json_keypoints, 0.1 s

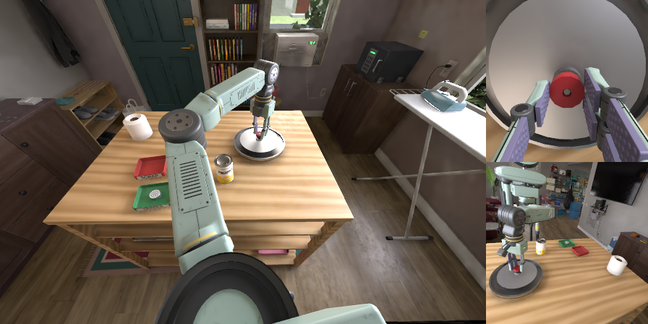R 816 -206 75, 0 0 -100, -73 -68 0, 33. Base. Camera 235 -15 519, 67 -13 -73, -19 -98 0
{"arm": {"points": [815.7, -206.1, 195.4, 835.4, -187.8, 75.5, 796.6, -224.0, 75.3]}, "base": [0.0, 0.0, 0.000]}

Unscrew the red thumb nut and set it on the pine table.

{"arm": {"points": [815.6, -206.3, 195.2, 823.0, -183.1, 75.3, 808.6, -228.8, 75.2]}, "base": [0.0, 0.2, 0.000]}
